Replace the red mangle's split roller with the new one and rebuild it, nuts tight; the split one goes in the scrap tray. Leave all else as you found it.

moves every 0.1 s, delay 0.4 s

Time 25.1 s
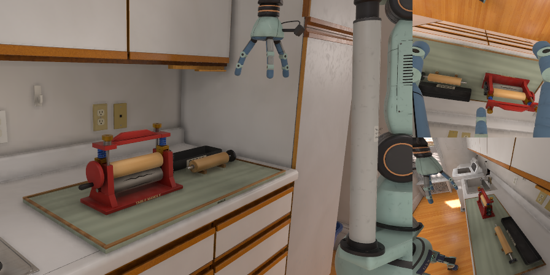C512 R541502509499600501414500449142t500418647i571541647m429541647e620457477

hold
B502502502
B507507508
B513514517
B519520525
B525526531
B529530536
B532534540
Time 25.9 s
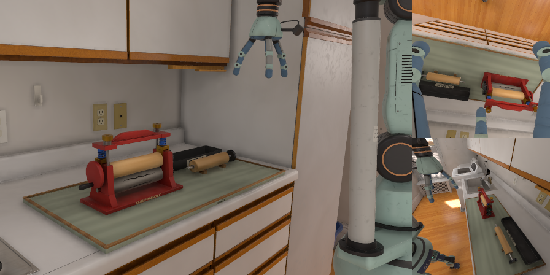C512 R538502508499600501415500448142t500418647i571541647m429541647e618457478

B533535542
B533535542
B531534540
B529531537
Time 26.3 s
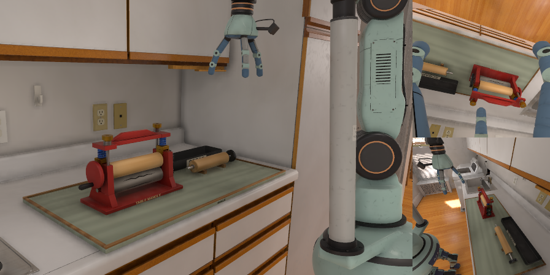C512 R516502502499600501421500438142t500418647i571541647m429541647e598457481

B525527533
B520521526
B514515519
B508508511
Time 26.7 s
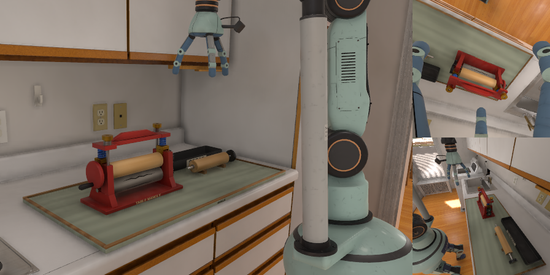C512 R493502493499600501429500429142t500418647i571541647m429541647e578457482

hold
hold
hold
hold
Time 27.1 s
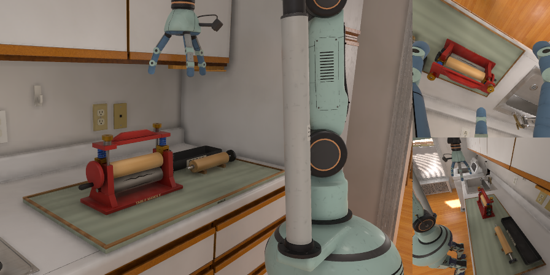C512 R482502488500600500434500425142t500418647i571541647m429541647e568457482

hold
hold
hold
R499502503500502500500t500504500i496498500m504498500
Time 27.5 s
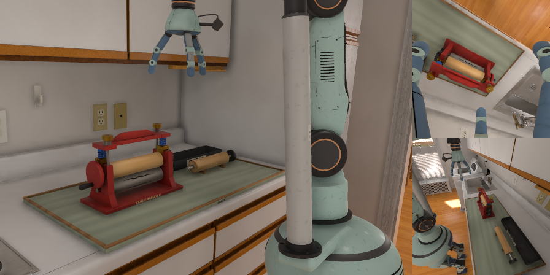C512 R483502488499600500434500425142t500418647i571541647m429541647e568457482

R497504506500505500500t500512500i490494500m510494500
R496506509500509500500i490494500m510494500
R495508512500512500500t500510499i491495499m509495499
R494509514500513500500t500506500i491495500m509495500
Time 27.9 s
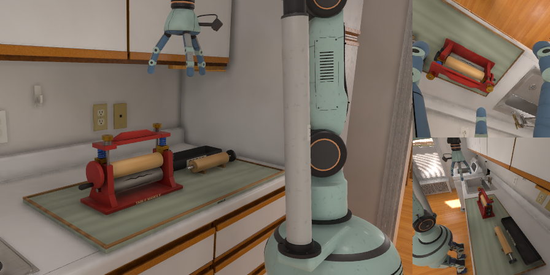C512 R483502488499600500433500426142t500419647i570540647m430540647e568457482

R494509514500513500500t500505500i490495500m510495500
R494510514500513500500t500505500i490494500m510494500
R494510514500513500500t500507500i490494500m510494500
R494509515500513500500t500508500i490494500m510494500
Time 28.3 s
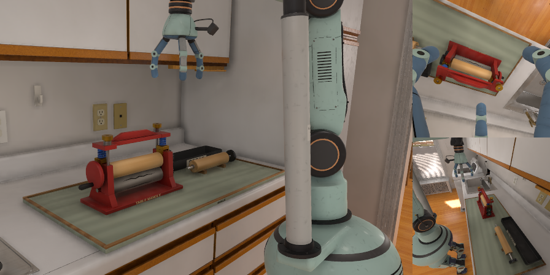C512 R480506493500600500422500438117t500433647i557533647m443533647e565457482

R494509515501513500500t500508500i490494500m510494500
R493510514501513500500t500508500i490494500m510494500
R493510514500513500500t500508500i490494500m510494500
R494509514500513500500t500509500i489494500m511494500
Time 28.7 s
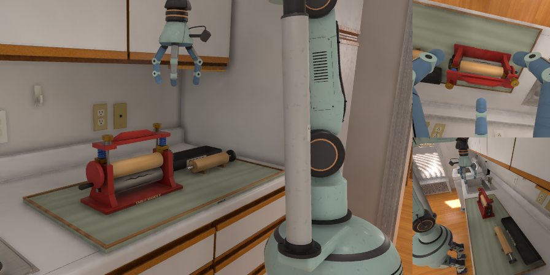C512 R478510499500600500411500454093t500441647i545526647m455526647e562457482

R494509515500513500500t500511500i489494500m511494500
R494510515500513500500t500512500i495497500m505497500
R494510514501514500500t500512500i495497500m505497500
R494509514501513500500t500512500
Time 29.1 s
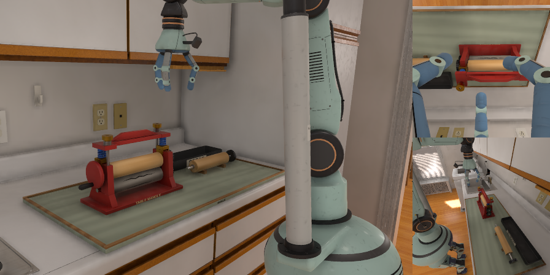C512 R475514506500600500404500473068t500451647i533519647m467519647e559458483

R494509514500513500500t500504499i493496498m507496498
R494510515500513500500t500515494i478487490m522487490
R494510514500513500500t500506499i493496498m507496498
R493509514500513501500t500516495i485491492m515491492
